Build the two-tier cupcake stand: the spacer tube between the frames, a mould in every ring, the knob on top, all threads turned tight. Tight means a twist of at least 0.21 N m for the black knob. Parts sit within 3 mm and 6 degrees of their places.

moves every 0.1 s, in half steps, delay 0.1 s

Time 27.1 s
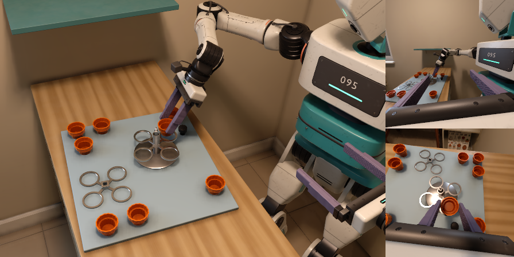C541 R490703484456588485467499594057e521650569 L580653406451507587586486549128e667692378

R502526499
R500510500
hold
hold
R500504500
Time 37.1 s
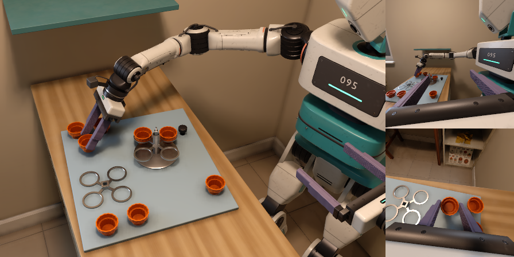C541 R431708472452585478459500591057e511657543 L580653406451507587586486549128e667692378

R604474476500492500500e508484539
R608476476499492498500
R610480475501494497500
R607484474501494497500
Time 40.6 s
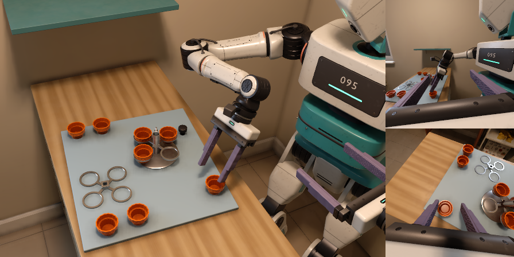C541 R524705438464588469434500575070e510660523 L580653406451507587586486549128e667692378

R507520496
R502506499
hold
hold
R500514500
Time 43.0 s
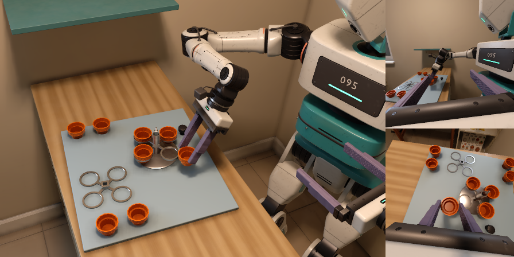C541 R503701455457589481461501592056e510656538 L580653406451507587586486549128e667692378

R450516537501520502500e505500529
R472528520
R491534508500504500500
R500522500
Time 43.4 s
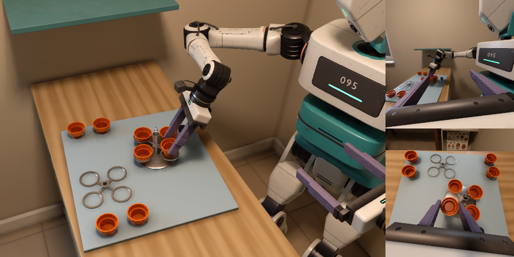C541 R492704464455588488475500597056e511656545 L580653406451507587586486549128e667692378

hold
R502500499
hold
R500502500
R500506500
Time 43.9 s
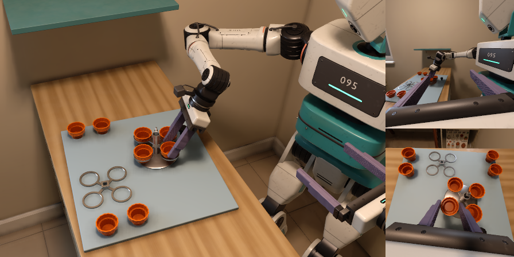C541 R492707464455588488476500597056e512657546 L580653406451507587586486549128e667692378

R500512500501500502508
hold
R502504499
hold
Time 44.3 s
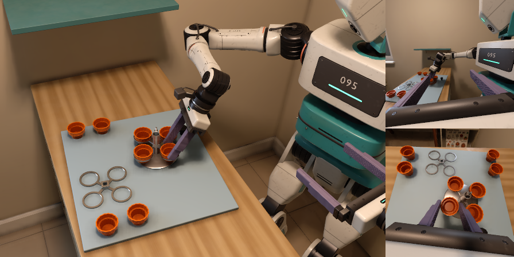C541 R492708464454588489476500597060e512658545 L580653406451507587586486549128e667692378

hold
hold
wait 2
R500470500
R499440498
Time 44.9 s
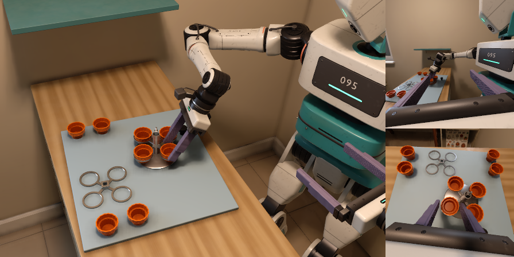C541 R492708464454588489476500597064e512658545 L580653406451507587586486549128e667692378

R492424493
R476428486500498500500
R449452471
R427482456500498500474
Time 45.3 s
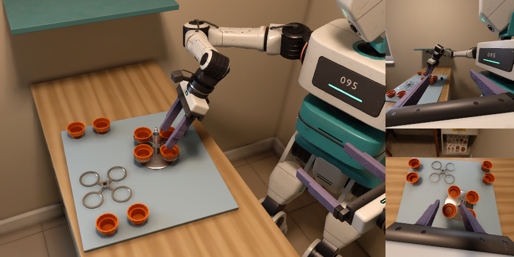C541 R487692461454588488475500597064e510653541 L580653406451507587586486549128e667692378

R418508448499496503500
R415522447
R416530449499498503500
R416536449498496504500e499504453
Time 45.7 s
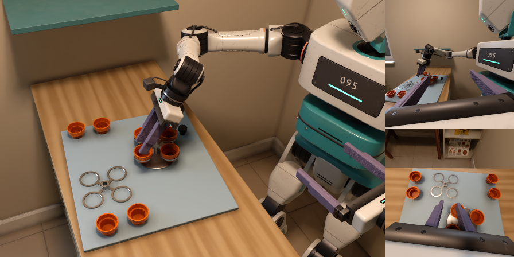C541 R471694451454588487473500596038e509654533 L580653406451507587586486549128e667692378

R416540449
R418544452498498504500
R430552457500496504500
R440558463
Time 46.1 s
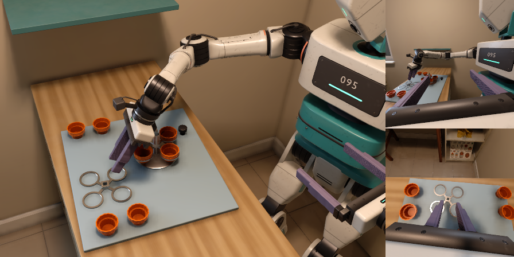C541 R451705439454587486471500596038e510656518 L580653406451507587586486549128e667692378

R462552478498498504500
R484538493
R497522499
hold
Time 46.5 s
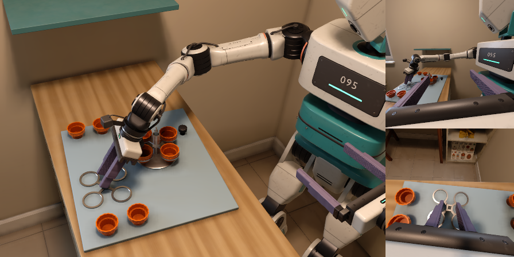C541 R447713436453587485470500595038e511659514 L580653406451507587586486549128e667692378

hold
hold
R499514503
R499526503
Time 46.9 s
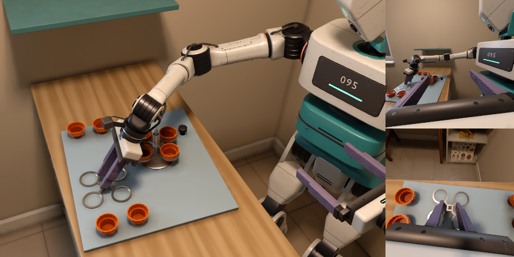C541 R447714436452587485470500595038e511659515 L580653406451507587586486549128e667692378

R499526503
R498518501500500500462
R500510500
hold
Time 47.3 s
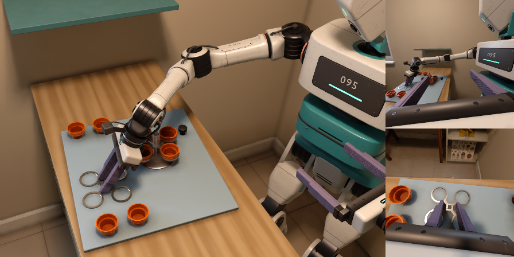C541 R446718437452587485470500595038e511661515 L580653406451507587586486549128e667692378

R500502500
hold
hold
hold
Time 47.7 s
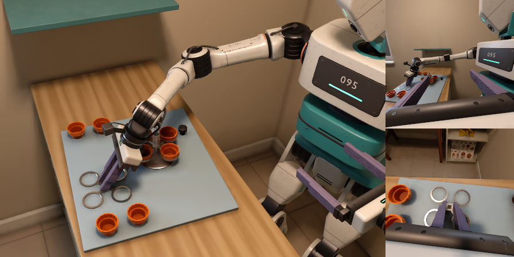C541 R446719437452587485470500595022e511661515 L580653406451507587586486549128e667692378

hold
R503466501500502500500
R507432508500504500500
R519408521500506500500
R534408536500508500500
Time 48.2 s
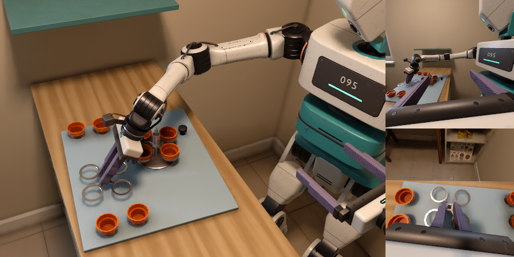C541 R449707439452586486472500596022e510657517 L580653406451507587586486549128e667692378

R545418551500510500500
R555432561502510499500
R562446569501510497500
R567456575501510497500
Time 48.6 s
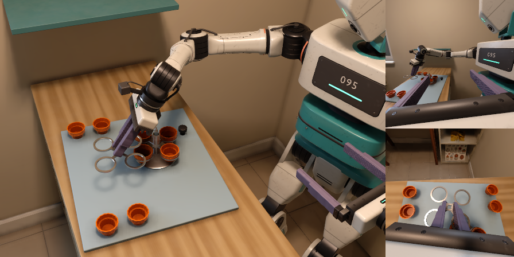C541 R460691451451586489479500598022e509652530 L580653406451507587586486549128e667692378

R571464577502510499500
R571472577502510499500
R569486574501508497500
R561502567501508497500
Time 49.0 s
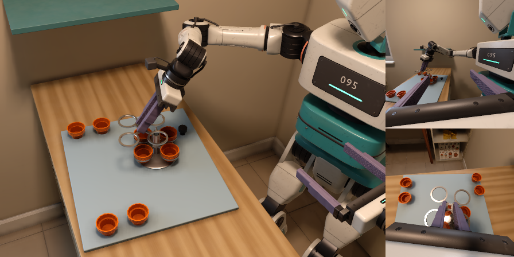C541 R473685466450586492485500599022e510651540 L580653406451507587586486549128e667692378

R538518543
R516528516502504499500
R504522502
R502508499
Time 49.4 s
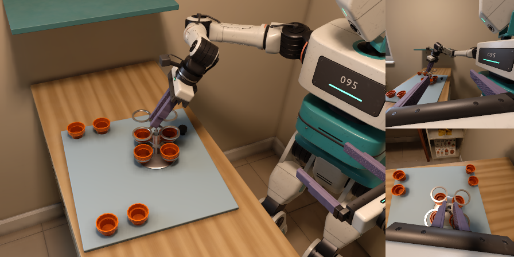C541 R480689473450587495489500599022e512652549 L580653406451507587586486549128e667692378

hold
hold
R500506500
R502514499
R502520499
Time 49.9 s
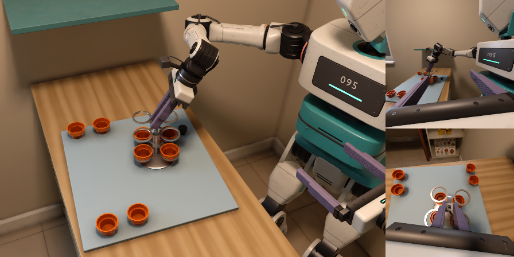C541 R480691473450587495489500599022e512652549 L580653406451507587586486549128e667692378

R500522500e502502508
R500524500e502502508
R500524500e501500506
R500520500e501504511
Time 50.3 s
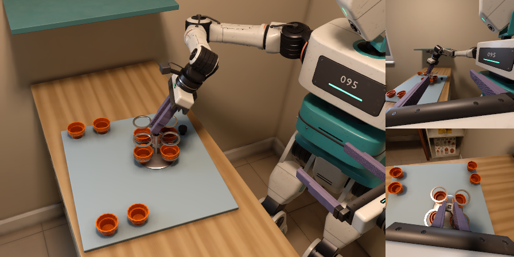C541 R480696473450587495489500599022e512653550 L580653406451507587586486549128e667692378

R500510500
R500504500
hold
hold
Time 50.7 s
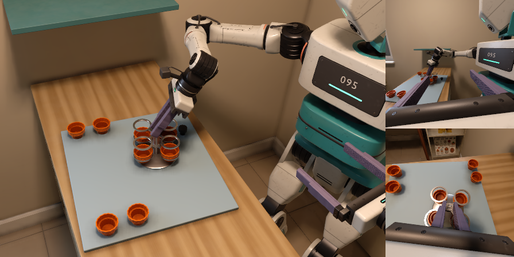C541 R480698473450587494489500599022e512653551 L580653406451507587586486549128e667692378

R500502500500498500511
hold
hold
R500500500
hold
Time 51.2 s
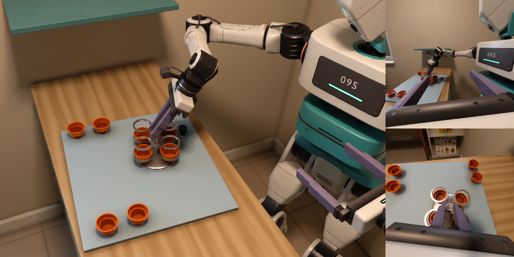C541 R480698473450587494488500599033e513653551 L580653406451507587586486549128e667692378

hold
hold
R500500500
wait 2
R500468500
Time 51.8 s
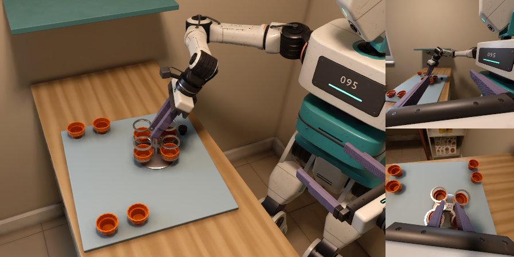C541 R480698473450586494488500599033e513653551 L580653406451507587586486549128e667692378

R501440497
R499444482500496500500
R494468462500492500500
R492494429500486500500
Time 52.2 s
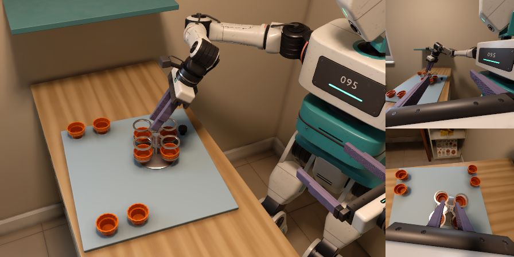C541 R480687469450587492485500599033e511650546 L580653406451507587586486549128e667692378

R490514405498478501537
R490526393499474503500
R489530391499474503500
R489532391498476504500
